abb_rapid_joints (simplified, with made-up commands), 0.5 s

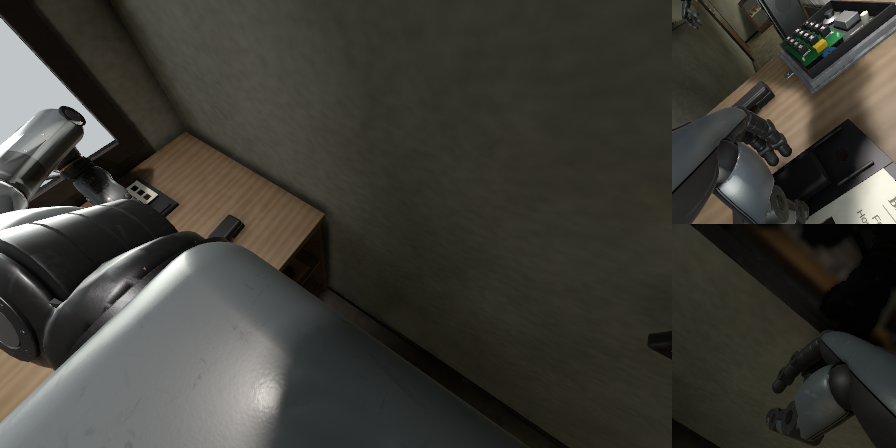R joints -43 37 50 136 70 -76 -9, 300 -520 193, 0 0 -100, 100 0 0, 7, tips 17 30 124, 25 63 125, 6 44 75, -13 40 67. L joints -39 64 31 65 102 -104 -138, 93 677 43, 0 0 -100, -3 100 0, 50, tips 17 -14 124, 27 -80 125, 6 -80 125, -16 -81 121. Torso joints 689. Base. Head 34 60. Camera 105 38 626, 41 28 -87, 56 -83 0
T_ROB_R: MoveAbsJ [-43.0,37.5,49.6,135.6,69.6,-75.7,-8.6], v10, fine, tool0;
T_ROB_R: g_MoveTo 7.0;
T_ROB_R: Set_thumb [16.8,29.7,123.5];
T_ROB_R: Set_index [24.9,63.0,125.3];
T_ROB_R: Set_middle [5.6,43.5,74.6];
T_ROB_R: Set_ring [-13.1,40.4,66.6];
T_ROB_L: MoveAbsJ [-38.9,64.2,31.5,64.7,102.3,-104.3,-137.6], v10, fine, tool0;
T_ROB_L: g_MoveTo 50.1;
T_ROB_L: Set_thumb [16.9,-13.6,123.5];
T_ROB_L: Set_index [26.6,-79.9,124.6];
T_ROB_L: Set_middle [5.6,-80.4,124.5];
T_ROB_L: Set_ring [-15.6,-80.5,121.3];
Set_torso [688.7];
Set_base [0.0,0.0,0.0];
Set_head [34.4,60.1];

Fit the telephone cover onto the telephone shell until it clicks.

T_ROB_R: g_MoveTo 7.6;
T_ROB_R: Set_thumb [16.9,29.6,123.6];
T_ROB_R: Set_index [25.1,63.5,125.1];
T_ROB_R: Set_middle [5.6,43.5,74.7];
T_ROB_R: Set_ring [-13.2,40.4,66.4];
T_ROB_L: MoveAbsJ [-36.7,63.6,29.4,62.8,101.0,-103.4,-138.8], v30, fine, tool0;
T_ROB_L: Set_thumb [16.9,-14.2,123.5];
T_ROB_L: Set_index [26.5,-80.7,124.6];
T_ROB_L: Set_middle [5.6,-79.7,124.5];
T_ROB_L: Set_ring [-16.0,-79.9,121.3];
Set_base [-0.1,0.0,0.0];
